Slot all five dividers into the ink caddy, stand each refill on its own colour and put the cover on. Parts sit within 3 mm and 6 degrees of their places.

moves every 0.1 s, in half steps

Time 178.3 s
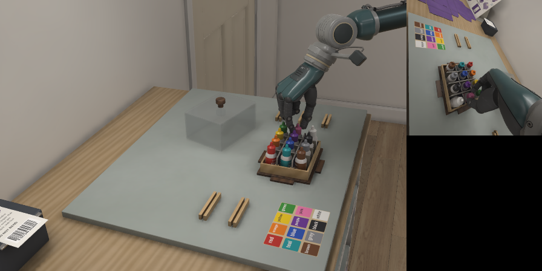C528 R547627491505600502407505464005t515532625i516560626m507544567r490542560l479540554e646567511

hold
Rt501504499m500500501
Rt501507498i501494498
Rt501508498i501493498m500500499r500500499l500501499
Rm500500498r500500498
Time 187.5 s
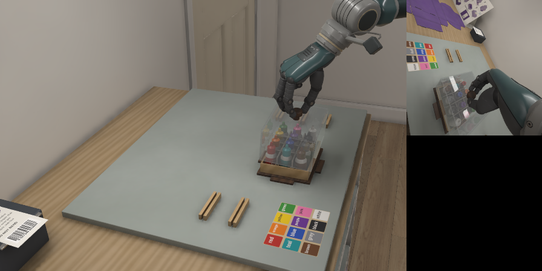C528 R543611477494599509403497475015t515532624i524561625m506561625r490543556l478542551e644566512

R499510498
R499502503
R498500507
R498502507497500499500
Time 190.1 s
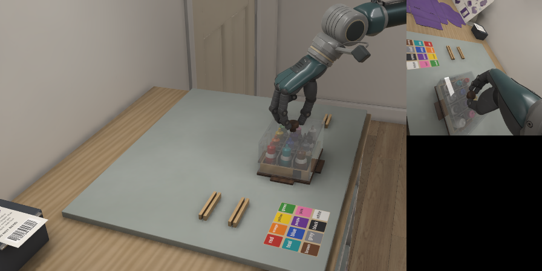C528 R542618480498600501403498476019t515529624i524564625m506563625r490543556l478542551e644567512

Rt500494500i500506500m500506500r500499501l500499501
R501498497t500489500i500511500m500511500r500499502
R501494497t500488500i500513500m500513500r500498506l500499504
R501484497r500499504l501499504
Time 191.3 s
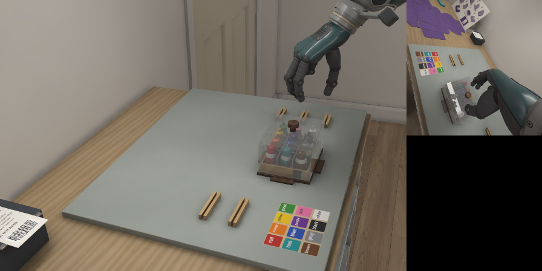C528 R552599476498600501403498476048t515515624i524578625m506578625r490540566l478539559e651563509

R514494491
hold
hold
hold
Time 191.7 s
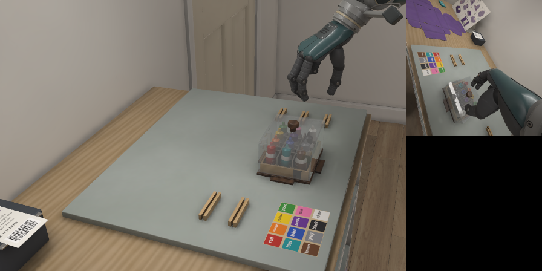C528 R552599475498600501403498476048t515515624i524578625m506578625r490540566l478539559e653563509

hold
hold
hold
hold
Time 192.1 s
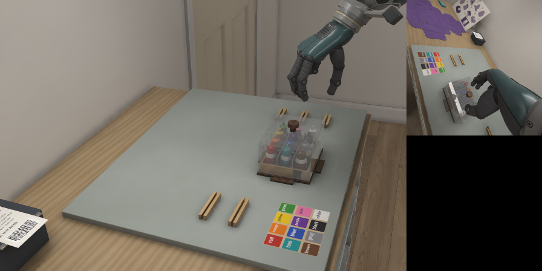C528 R552599475498600501403498476048t515515624i524578625m506578625r490540566l478539559e653563509

hold
hold
hold
hold
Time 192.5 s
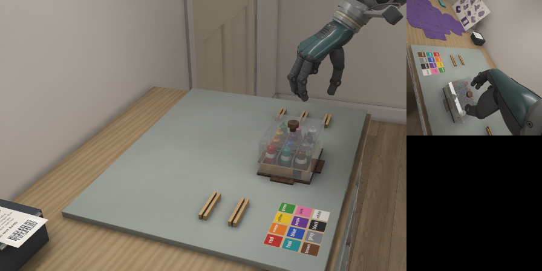C528 R552599475498600501403498476048t515515624i524578625m506578625r490540566l478539559e653563509

done
